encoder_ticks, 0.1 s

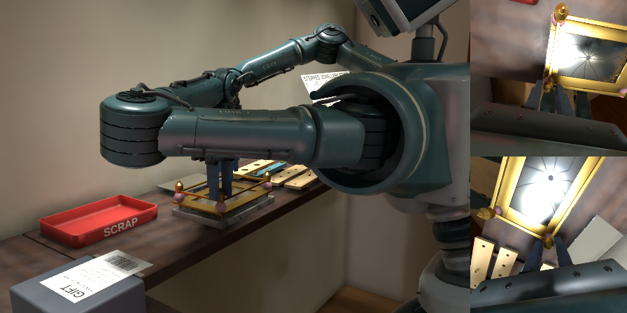R joints 119 5 -118 83 -57 72 112, 461 19 923, 1 0 -100, 72 70 1, 26. L joints 98 55 -86 129 100 -95 -109, 343 189 924, 1 0 -100, -5 -100 0, 26. Torso joints 298. Base. Camera -194 821 1191, 60 -76 -23, -79 -62 -2
3399,2104,710,2998,1396,2862,3321,26,3159,2675,1071,3513,3182,966,812,26,298,0,0,2048

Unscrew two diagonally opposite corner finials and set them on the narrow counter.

3429,2083,665,2995,1446,2833,3627,26,3147,2676,1082,3515,3175,963,486,26,299,0,0,2048
